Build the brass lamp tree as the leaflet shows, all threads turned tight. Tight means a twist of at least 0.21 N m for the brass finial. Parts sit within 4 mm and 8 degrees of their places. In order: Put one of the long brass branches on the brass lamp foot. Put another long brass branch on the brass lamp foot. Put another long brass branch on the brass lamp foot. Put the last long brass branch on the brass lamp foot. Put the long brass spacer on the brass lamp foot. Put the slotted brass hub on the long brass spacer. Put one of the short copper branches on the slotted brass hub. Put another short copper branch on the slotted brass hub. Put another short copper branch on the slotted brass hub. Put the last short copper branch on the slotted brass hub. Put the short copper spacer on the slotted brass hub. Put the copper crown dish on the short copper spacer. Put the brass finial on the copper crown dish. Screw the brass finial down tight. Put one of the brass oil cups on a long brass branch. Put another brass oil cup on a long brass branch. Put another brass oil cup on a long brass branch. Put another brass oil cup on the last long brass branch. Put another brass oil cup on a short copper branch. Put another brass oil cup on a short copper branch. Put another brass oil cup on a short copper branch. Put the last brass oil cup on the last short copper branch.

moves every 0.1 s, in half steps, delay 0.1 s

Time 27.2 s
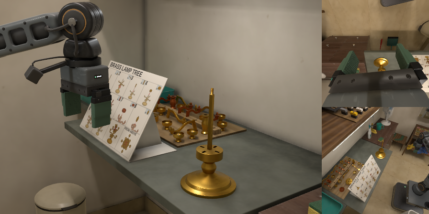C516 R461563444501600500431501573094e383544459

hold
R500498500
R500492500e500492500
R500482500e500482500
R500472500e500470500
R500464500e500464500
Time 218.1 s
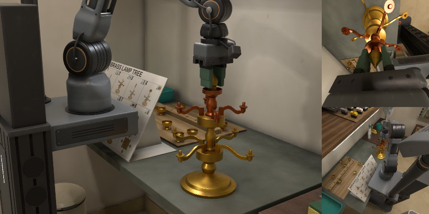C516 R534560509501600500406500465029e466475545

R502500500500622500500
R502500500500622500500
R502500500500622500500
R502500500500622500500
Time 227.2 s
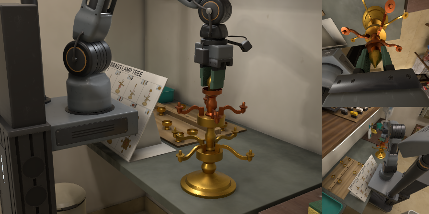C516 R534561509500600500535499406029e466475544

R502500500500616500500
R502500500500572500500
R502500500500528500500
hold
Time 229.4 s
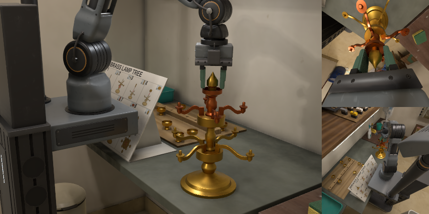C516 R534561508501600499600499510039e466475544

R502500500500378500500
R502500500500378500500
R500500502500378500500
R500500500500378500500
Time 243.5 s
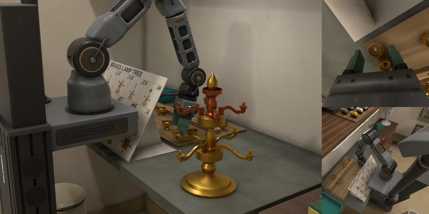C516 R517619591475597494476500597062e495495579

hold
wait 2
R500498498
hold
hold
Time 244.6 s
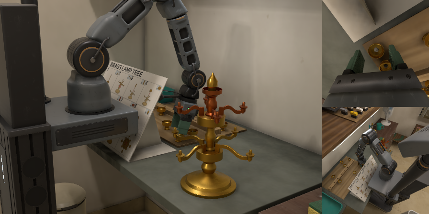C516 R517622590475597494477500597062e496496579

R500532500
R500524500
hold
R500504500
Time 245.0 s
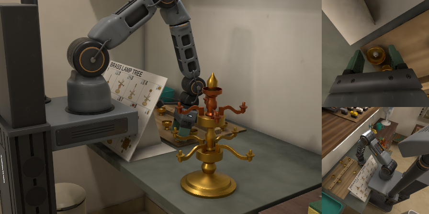C516 R517628590475597494477500597062e500501581

hold
R498500500500500500460
R500500500500500500460
R500500500500500500460
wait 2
R500500500500500500460
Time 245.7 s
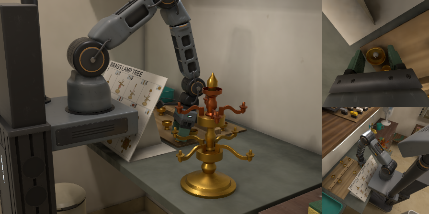C516 R517628590475597494477500597054e500501581

R500500500500500500460
R500500500500500500490
R500500500500500500490
R500500500500500500490
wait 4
R500478500
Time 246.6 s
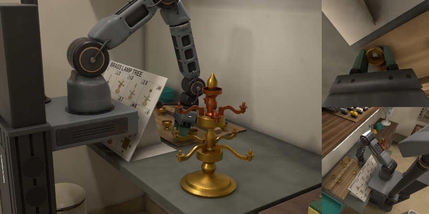C516 R517628590476597494477500597040e500501581

R504454499500502500500
R521424493500508498500
R541406486500516498500
R552394467500526500500
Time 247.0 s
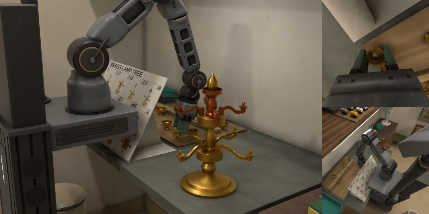C516 R519616589476597495480500598040e493492576

R549390447498534500500
R534394422498538498500
R515406403499540496500
R491426387498544498500
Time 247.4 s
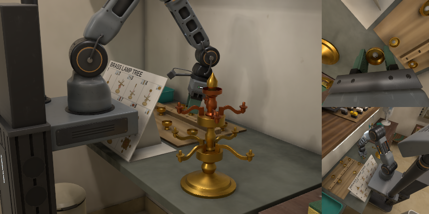C516 R528594577477597501504500600040e482482564

R470442378498544498500
R450462375496542499500
R440482375496536499500
R442506380496530499500
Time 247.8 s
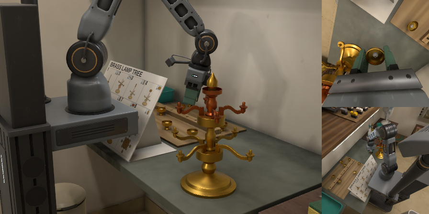C516 R521584552480598506534501594040e470475553

R453524387498524500500
R473534413498514500500
R495536443
R504524472
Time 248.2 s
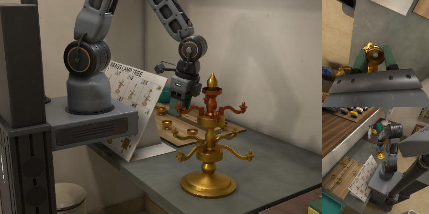C516 R513588531482598509547501588040e471476546

R502510490
hold
hold
R491506505
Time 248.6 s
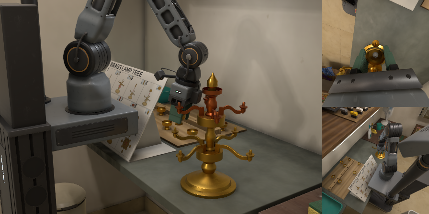C516 R513591529482598508547502588040e472477545

R480514509
R482518509
R495518503
R500512500
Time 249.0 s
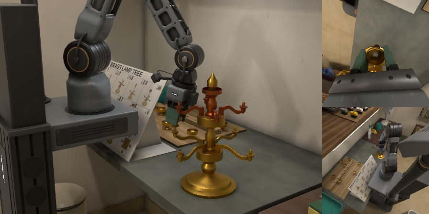C516 R510593531482598508547502588040e473477545

hold
hold
hold
R502508500
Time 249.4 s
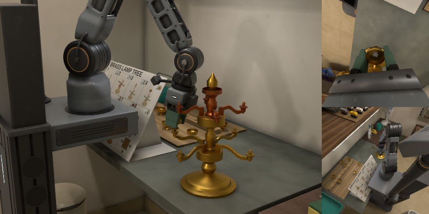C516 R510595530482598508547502588040e473478545

R502516498500500500514
hold
R500504500
hold
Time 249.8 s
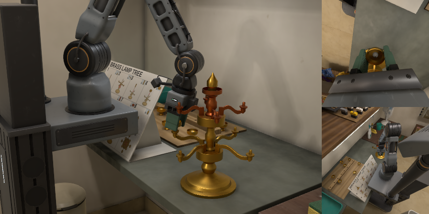C516 R510597530482598508547502588040e475478544

hold
hold
hold
hold
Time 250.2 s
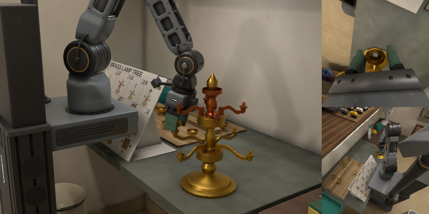C516 R510597530482598508547502588054e475478544

R500480500
R502460502
R502452510500496500500
R508458528500490502508
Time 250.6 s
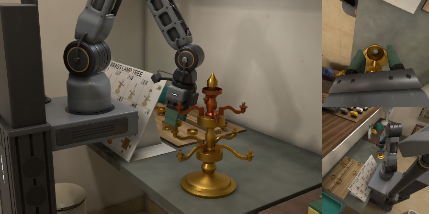C516 R511590531482598508546502589054e470476546

R517464561500482502500
R526472593502478502500
R532484618502472502500
R537496629502466502500
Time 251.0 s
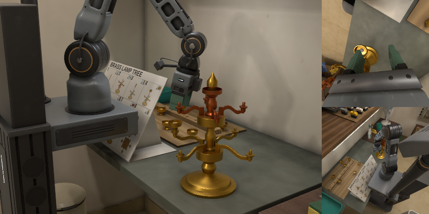C516 R516584548479598505532502595062e468475553

R538510635504464503500
R538524635504464503500
R537540629504464503500
R536554621504464503500
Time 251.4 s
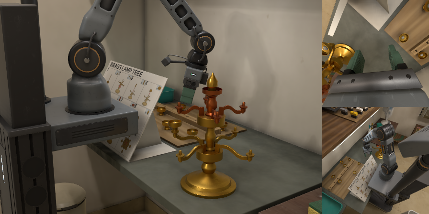C516 R523588576477597500506502600062e478479564

R530570608504466503500
R525584591502470500500
R518596568502476500500
R515598547502480500500
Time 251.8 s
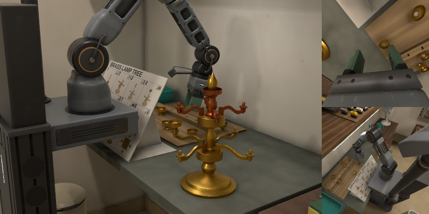C516 R528605595476597495484501599062e491491577

R508586526502486500500
R504566511502492500500
R502536502502496500500
R500514500
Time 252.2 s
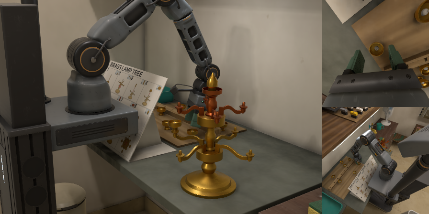C516 R530618599475597494477500597062e499500582

hold
hold
R502510500
R502522500
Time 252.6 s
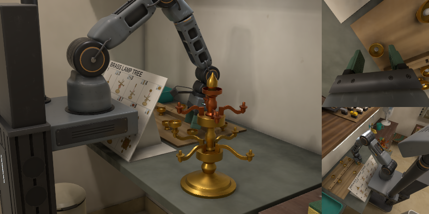C516 R530619599475597494477500597062e499501582

R500532500
R500534500
R500530500
R500524500
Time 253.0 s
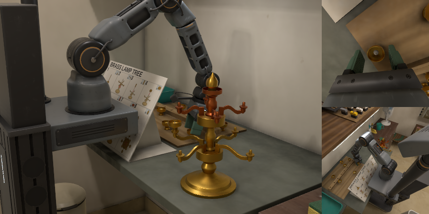C516 R530626599475597494477500597062e502505584

R500514500
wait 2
R500500500500500500460
R500500500500500500460
R500500500500500500460
hold
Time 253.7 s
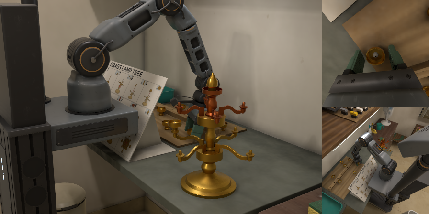C516 R530628599475597494477500597062e503507584

hold
R500500500500500500460
R500500500500500500460
R500500498500500500490
